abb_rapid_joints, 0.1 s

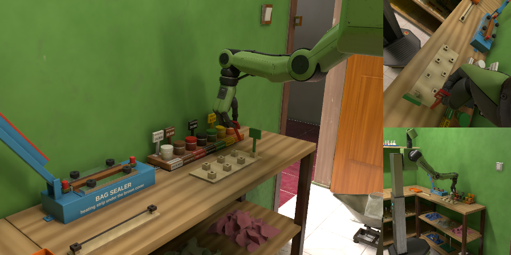R joints 42 -9 51 -92 -93, 593 -95 935, 10 -50 -86, -12 85 -51, 5, tips 15 36 124, 24 55 125, 7 56 125, -10 41 58. Torso joints 854. Base. Camera -338 775 1320, 76 -57 -30, -59 -80 1
MoveAbsJ [42.4,-9.0,50.7,-92.2,-93.1], vmax, fine, tool0;
g_MoveTo 5.1;
Set_thumb [15.3,35.5,123.6];
Set_index [23.5,55.1,124.9];
Set_middle [6.6,56.2,124.6];
Set_ring [-9.8,41.5,58.5];
Set_torso [853.9];
Set_base [0.0,0.0,0.0];

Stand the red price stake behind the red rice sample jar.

MoveAbsJ [42.4,-9.2,50.5,-92.1,-93.0], vmax, fine, tool0;
g_MoveTo 0.0;
Set_thumb [15.1,40.0,122.1];
Set_index [22.7,53.3,124.3];
Set_middle [6.4,54.6,123.9];
Set_ring [-9.8,41.5,58.4];
Set_base [0.0,0.0,4.3];
